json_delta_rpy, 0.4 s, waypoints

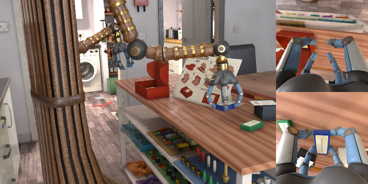R 476 -677 73, 2 -9 -100, 77 64 -4, 76, tips 0 -48 178, 48 1 178, 1 47 178, -48 -1 178. L 503 199 180, 16 -19 -97, -47 85 -24, 60, tips 0 40 179, 40 0 179, 0 -39 179, -39 0 179. Base. Camera -727 -1536 512, 59 77 -24, 79 -62 -5

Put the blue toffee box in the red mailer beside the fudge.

{"right": {"position": {"x": -39.3, "y": 157.5, "z": 19.6}, "rotation": {"roll": 0.2, "pitch": 0.9, "yaw": -5.7}, "grip": 0.31, "thumb": {"thumb_x": 0.0, "thumb_y": 6.8, "thumb_z": -2.1}, "index": {"index_x": -11.0, "index_y": -5.1, "index_z": -3.0}, "middle": {"middle_x": -3.0, "middle_y": -9.0, "middle_z": -3.0}, "ring": {"ring_x": 10.0, "ring_y": 2.9, "ring_z": -3.0}}, "left": {"position": {"x": -0.1, "y": 0.3, "z": 0.0}, "rotation": {"roll": -0.1, "pitch": 0.0, "yaw": 0.0}, "thumb": {"thumb_x": 0.0, "thumb_y": -0.5, "thumb_z": 0.1}, "index": {"index_x": -0.4, "index_y": 0.0, "index_z": -0.1}, "middle": {"middle_x": 0.0, "middle_y": 0.1, "middle_z": 0.2}, "ring": {"ring_x": 0.1, "ring_y": -0.2, "ring_z": 0.2}}, "base": {"forward": 0.0, "left": 0.2, "turn_left": 0.0}}
